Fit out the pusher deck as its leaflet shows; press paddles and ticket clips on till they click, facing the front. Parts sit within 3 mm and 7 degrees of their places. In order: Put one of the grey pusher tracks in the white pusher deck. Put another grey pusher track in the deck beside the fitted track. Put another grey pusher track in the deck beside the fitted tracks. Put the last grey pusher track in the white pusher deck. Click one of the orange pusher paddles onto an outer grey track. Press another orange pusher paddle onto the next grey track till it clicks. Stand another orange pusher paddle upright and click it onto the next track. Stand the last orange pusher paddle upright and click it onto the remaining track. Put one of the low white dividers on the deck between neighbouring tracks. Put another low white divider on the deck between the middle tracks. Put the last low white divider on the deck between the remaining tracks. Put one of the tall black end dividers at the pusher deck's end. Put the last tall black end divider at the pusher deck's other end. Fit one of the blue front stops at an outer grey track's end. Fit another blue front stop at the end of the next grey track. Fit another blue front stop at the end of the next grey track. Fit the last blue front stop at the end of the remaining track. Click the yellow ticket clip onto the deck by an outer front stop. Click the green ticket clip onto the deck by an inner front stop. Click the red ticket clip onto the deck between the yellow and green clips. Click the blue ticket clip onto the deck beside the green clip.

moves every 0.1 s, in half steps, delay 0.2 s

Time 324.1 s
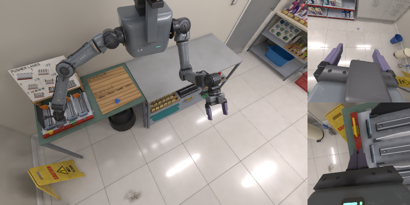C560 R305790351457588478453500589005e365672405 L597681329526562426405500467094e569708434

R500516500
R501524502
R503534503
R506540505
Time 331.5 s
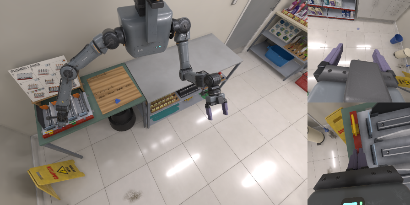C560 R304794350452584475454500589005e366676405 L597681329526562426405500467094e569708434

hold
hold
hold
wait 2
R502502499
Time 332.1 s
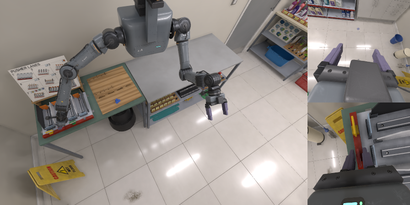C560 R304793350452584475454500589026e366675405 L597681329526562426405500467094e569708434

hold
hold
hold
R500476500
R502450506
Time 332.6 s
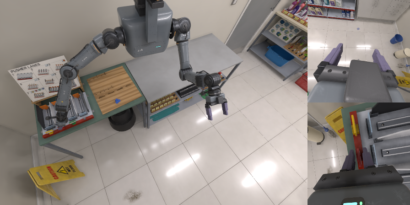C560 R304793350452584476454500589026e366676405 L597681329526562426405500467094e569708434

R502438527503496503500
R507444550510492505500
R511462562519488509500
R510482560524484511500
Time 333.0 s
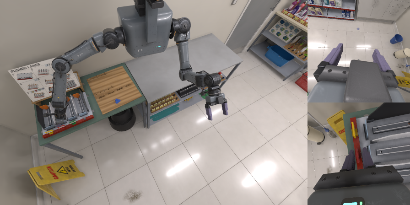C560 R305781356451584477451496587026e358659409 L597681329526562426405500467094e569708434

R510494553527480513500
R507498550529480514500
R507498548531480511500
R509500548530482509500
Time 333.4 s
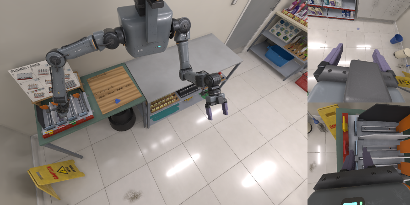C560 R307778369445583487441473576026e356653411 L597681329526562426405500467094e569708434

R506502546528484510500
R507504542526484509500
R506502534521486506500
R503502524516490503500
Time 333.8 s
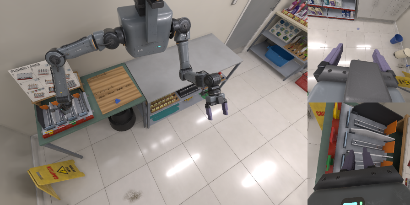C560 R309779379440580497434454560026e356653411 L597681329526562426405500467094e569708434

R500502513509496501500
hold
R502500499
hold
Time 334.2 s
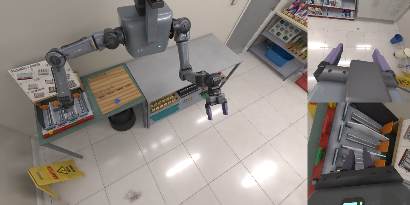C560 R309779382439579500433449553026e356653411 L597681329526562426405500467094e569708434

hold
B503504500
B509512500
R504502499 B515520500
B521527501
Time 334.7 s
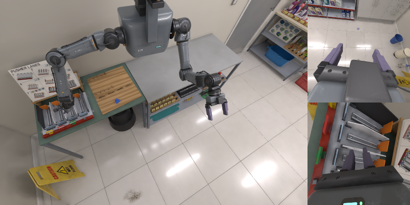C560 R311778381439579500433448553026e359653410 L599681328525562426405500467094e572708433

B526533501
B531539501
B535544501
B537548501
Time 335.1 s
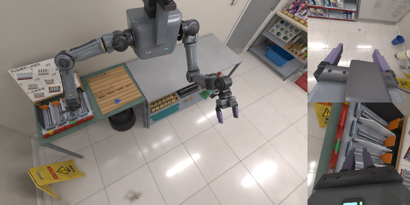C560 R329779375439579500433449553026e376653404 L617681323526562426406500467094e589708428

B539551500
B540552500
B540552501
B539550501
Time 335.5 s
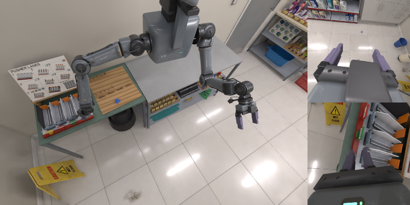C560 R357779366439579500432449553026e404653395 L645681314526562426406500467094e616708419

B538548501
B535545501
B531540501
B527534500
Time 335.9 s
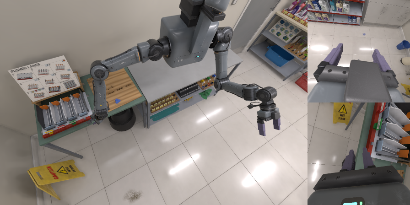C560 R384779356439579499432449553026e430653386 L672681305526562426406500467094e642708410

B522528500
B516521501
B510513501
hold
